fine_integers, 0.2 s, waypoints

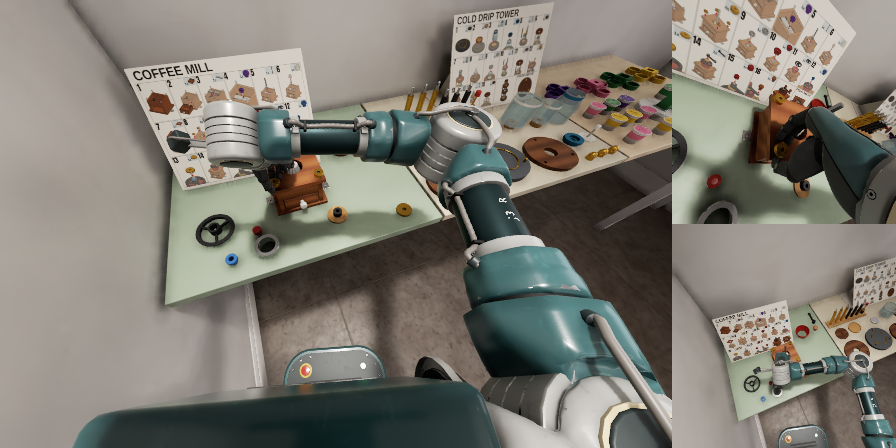R 500 116 122, 0 1 -100, 99 -13 0, 28, tips 15 25 124, 24 68 125, 7 68 125, -10 41 61, -22 40 55. Base. Camera 123 -6 508, 54 -4 -84, -7 -100 0
50027,11552,12160,-23615,-20654,-51,2805,1460,2522,12409,2383,6825,12509,654,6829,12484,-983,4103,6108,-2182,3972,5547,0,0,0

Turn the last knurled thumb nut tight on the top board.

50023,11487,12127,-22871,-21457,-44,2802,1505,2526,12412,2380,6836,12507,667,6861,12484,-983,4003,6608,-2082,3872,5947,-8,-14,0
